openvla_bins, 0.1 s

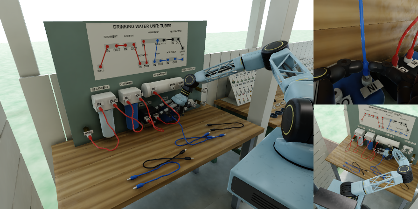R 100 88 1205, -46 87 21, -78 -28 -56, 8, tips 0 -17 157, 30 124 158, 0 15 159, -30 126 155. Base. Camera 636, -3 -92 -39

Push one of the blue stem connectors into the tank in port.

127 128 129 128 128 128 0 128 128 128 128 128 128 128 128 128 128 128 128 128 128 128
